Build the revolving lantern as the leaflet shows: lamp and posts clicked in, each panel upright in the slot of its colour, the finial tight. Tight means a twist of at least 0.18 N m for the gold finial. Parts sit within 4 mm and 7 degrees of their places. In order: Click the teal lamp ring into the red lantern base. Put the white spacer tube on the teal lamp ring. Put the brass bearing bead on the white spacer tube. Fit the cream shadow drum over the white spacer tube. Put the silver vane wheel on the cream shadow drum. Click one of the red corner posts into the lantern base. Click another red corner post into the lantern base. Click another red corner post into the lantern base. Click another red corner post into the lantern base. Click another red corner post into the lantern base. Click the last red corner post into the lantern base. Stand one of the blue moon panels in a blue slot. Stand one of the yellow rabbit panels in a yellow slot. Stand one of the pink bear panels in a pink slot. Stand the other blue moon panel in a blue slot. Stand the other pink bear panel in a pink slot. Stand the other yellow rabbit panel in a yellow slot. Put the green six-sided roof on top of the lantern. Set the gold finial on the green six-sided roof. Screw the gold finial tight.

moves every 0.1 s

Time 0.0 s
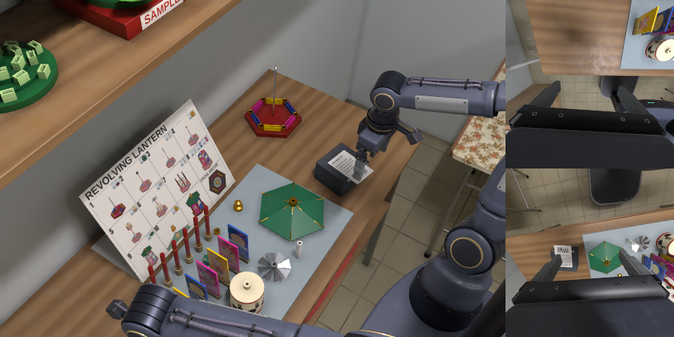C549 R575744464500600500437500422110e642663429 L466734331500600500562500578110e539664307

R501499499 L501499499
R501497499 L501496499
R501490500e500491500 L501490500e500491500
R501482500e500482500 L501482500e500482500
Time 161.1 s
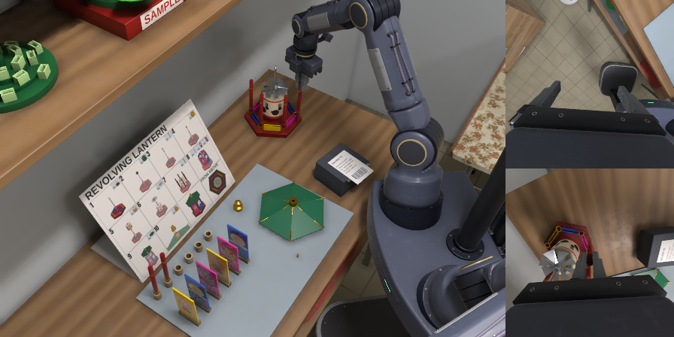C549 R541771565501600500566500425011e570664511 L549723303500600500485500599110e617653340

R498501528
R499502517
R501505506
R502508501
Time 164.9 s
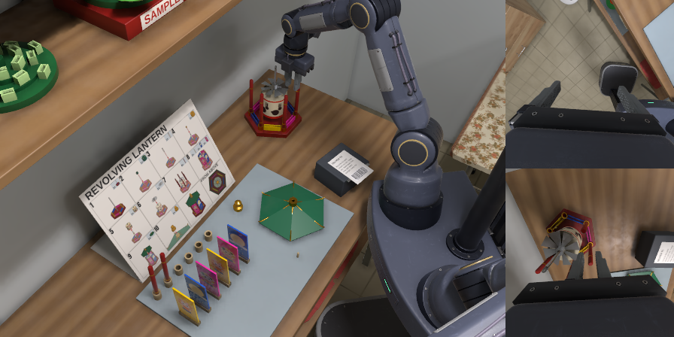C549 R534767563501600502577500436022e570663508 L549723303500600500485500599110e617653340

R475496453502483498500
R476497454502482499500
R475497454502482499500
R475498452501482499500
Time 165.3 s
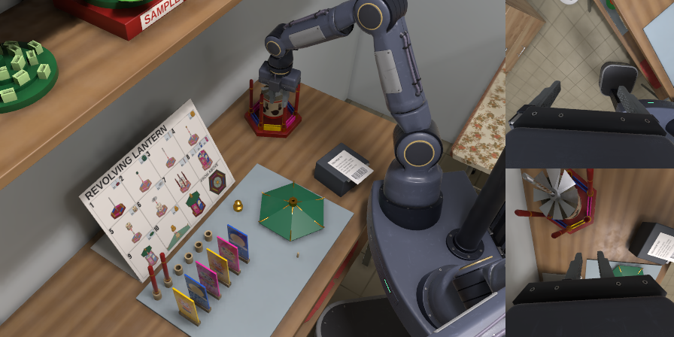C549 R521766540503600507592500462029e571659501 L549723303500600500485500599110e617653340

R476499453501483499500e493497485
R475499452502482500500
R474498452502482500500
R475498453502483500500
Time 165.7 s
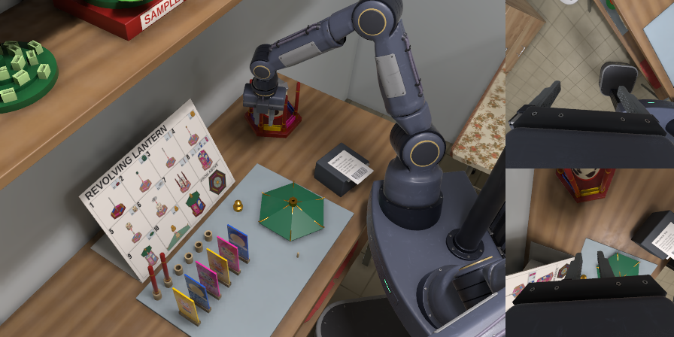C549 R510765519501599510599500488029e568658495 L549723303500600500485500599110e617653340

R475499454502483500500
R475499453502482500500
R475498453502482500500
R475498453502483501500
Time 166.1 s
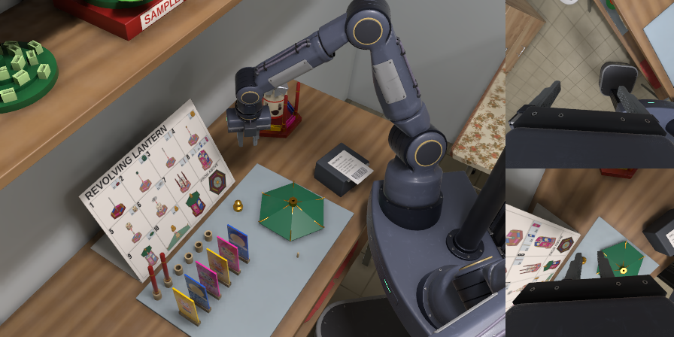C549 R498765498499599514599499515029e562660488 L549723303500600500485500599110e617653340

R475499454502483501500
R474499452502482501500
R473498452502482501500
R474498453502482501500
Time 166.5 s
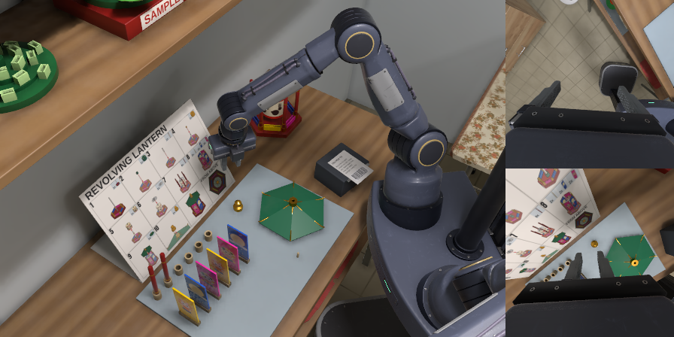C549 R487764477494599516592499540029e555663480 L549723303500600500485500599110e617653340

R474499453502482502500
R474499452501482502500e483511475
R474498453501482502500
R474498453502482502500
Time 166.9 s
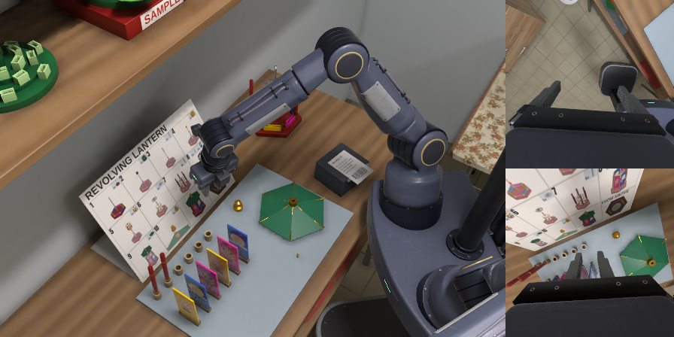C549 R475764456487598516577500564029e547668469 L549723303500600500485500599110e617652340

R474499453502483502500
R473500452501482502500
R472502454501482502500
R471505457501482503500
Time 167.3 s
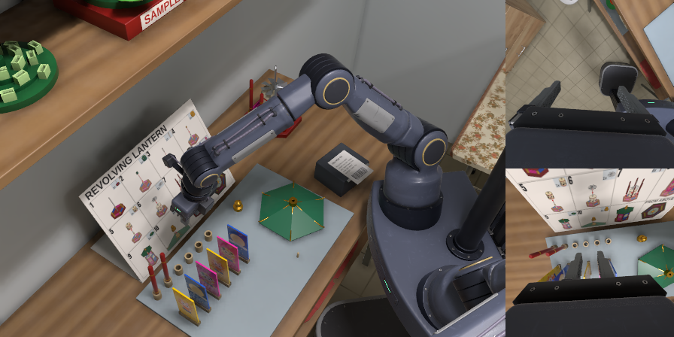C549 R463764435481597514557499582029e539677459 L549723303500600500485500599110e617652340

R470508460501482503500
R470510464500483503500
R475511473500487502500
R483509485500492501500
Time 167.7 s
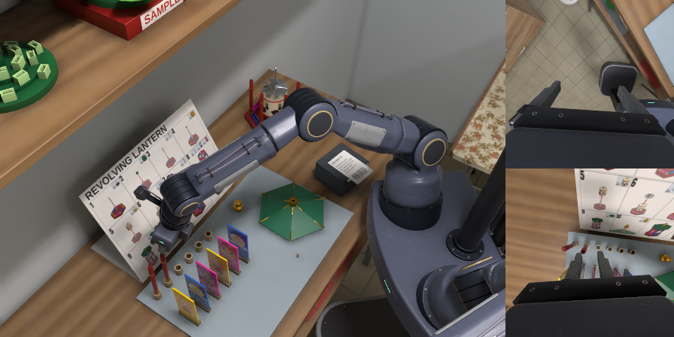C549 R450769419475596510536499593029e531691450 L549723303500600500485500599110e617652340

R491505494500496501500
hold
hold
R501499502499500501500
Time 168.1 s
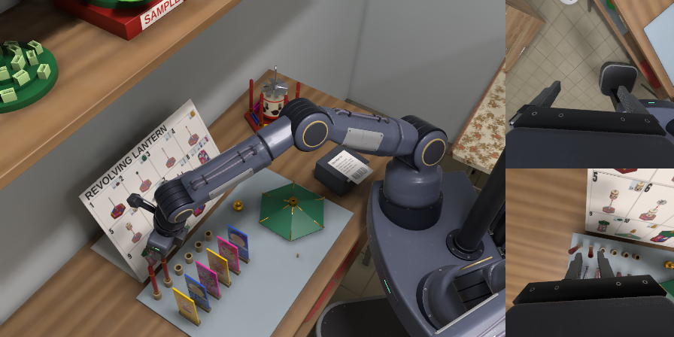C549 R448770417474596509532499595029e530695448 L549723303500600500485500599110e617652340

hold
hold
hold
hold
hold
R501499502
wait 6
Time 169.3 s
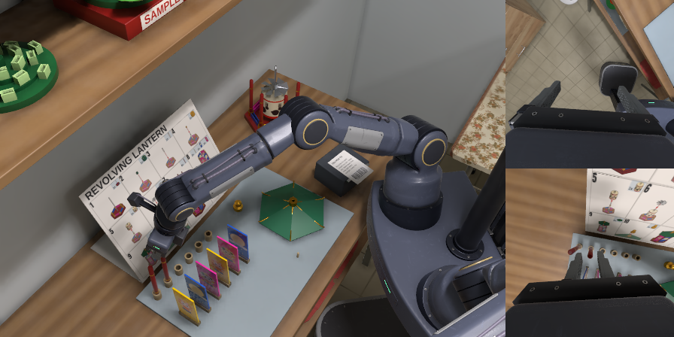C549 R448770417474596509532500595029e530694449 L549723303500600500485500599110e617652340

R501508501
R501518502
R500521502
R500516501
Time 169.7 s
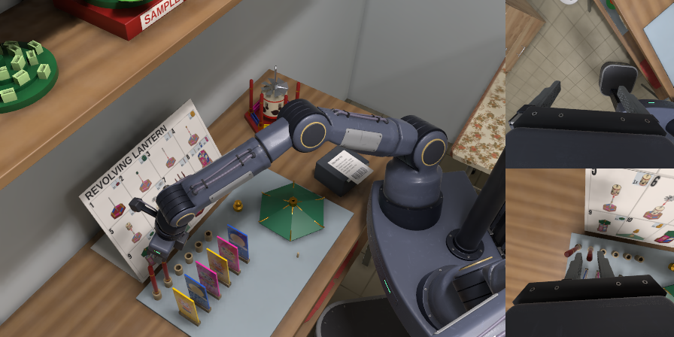C549 R447776418474596509532500595029e529696449 L549723303500600500485500599110e617652340

R501509501
hold
hold
R501499501500500500472
hold
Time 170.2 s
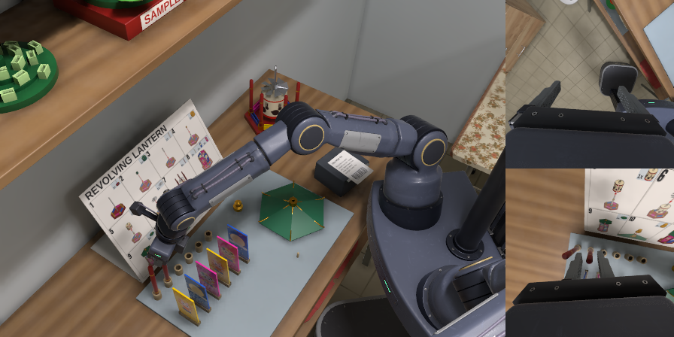C549 R447779418474596509532500595029e528697448 L549723303500600500485500599110e617652340

hold
hold
hold
hold
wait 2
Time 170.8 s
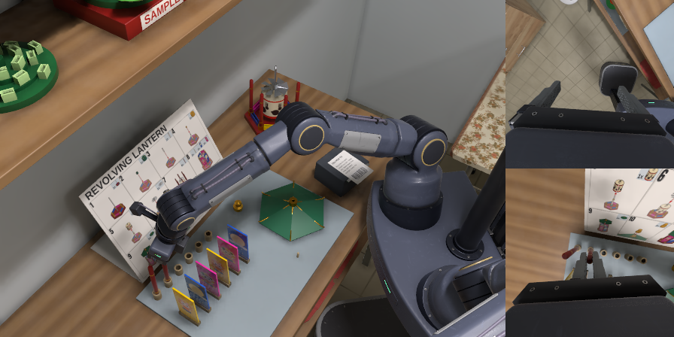C549 R447779418474596509532500595011e528698448 L549723303500600500485500599110e617652340

R501491501
R501483501
R501476501
R502474504
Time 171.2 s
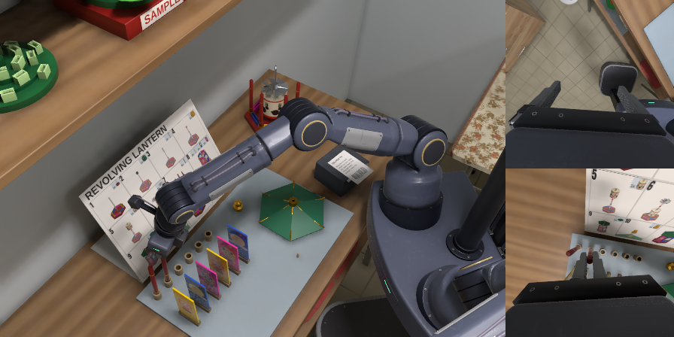C549 R447771418474596509532500595011e529695449 L549723303500600500485500599110e617652340

R508476521500505500500
R515480541500511500500
R518484552500514500500
R519485552500514499500
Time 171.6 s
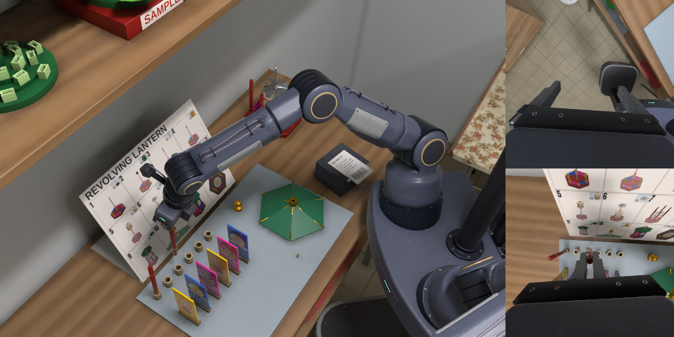C549 R453763435475596513547500588011e534683457 L549723303500600500485500599110e617652340

R519487551500513499500
R519488550500512500500
R520488552500513500500
R520489551500513499500e517482519
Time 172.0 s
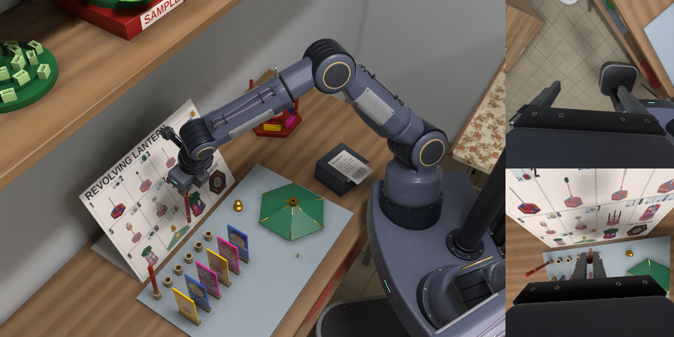C549 R461758457478596517563501578011e542673469 L549723303500600500485500599110e617652340

R521490551500512499500
R521490549500512500500
R521491550501512500500
R521491550501512500500
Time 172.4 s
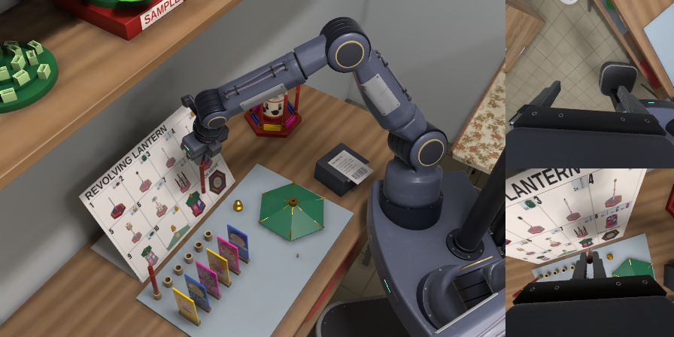C549 R470754478482596521576500565011e550666478 L549723303500600500485500599110e617652340

R521491551500512500500
R521491550500512500500
R521491550500512499500
R521491550500512499500
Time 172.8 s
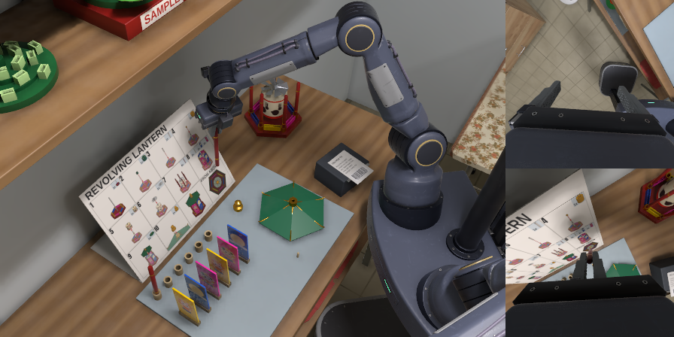C549 R479751500486596524586500550011e557662486 L549723303500600500485500599110e617652340

R521490550500512500500
R521491550500512500500
R522491550500512500500
R521491550500512500500
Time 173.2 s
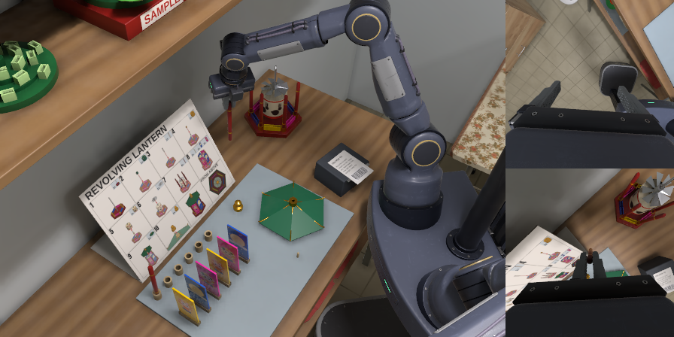C549 R488747522491596525594500534011e563660493 L549723303500600500485500599110e617652340

R521490549501511500500
R521491549501511500500
R522491550500512500500
R521491549500512500500
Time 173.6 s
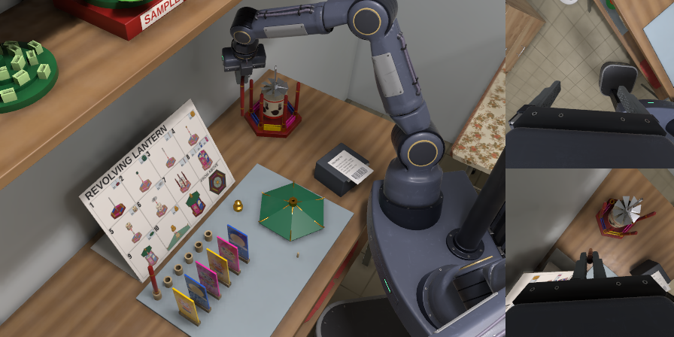C549 R496743544496596527599500517011e567660498 L549723303500600500485500599110e617652340

R521491549500512500500
R521491548500512500500
R521491548501511500500
R521492549501511500500
